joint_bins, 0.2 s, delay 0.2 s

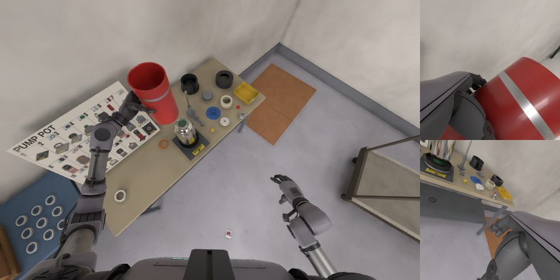R joints -53 35 131 7 -38 22, 228 -339 172, 0 0 -100, 99 15 0, 96, tips 15 -12 123, 26 105 124, 5 106 125, -16 106 122, -40 102 103. L joints 7 34 110 89 -34 44, 570 246 446, 26 -97 0, -97 -26 0, 96, tips 15 20 119, 27 -113 119, 5 -114 120, -17 -113 118, -40 -105 101. Torso joints 558. Base. Camera 214 2 924, 34 1 -94, 2 -100 0

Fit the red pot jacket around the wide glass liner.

128 127 128 128 127 127 255 128 128 128 128 128 128 128 128 128 128 128 128 128 128 128 128 128 128 128 128 128 255 128 128 128 128 128 128 128 128 128 128 128 128 128 128 128 128 127 128 128
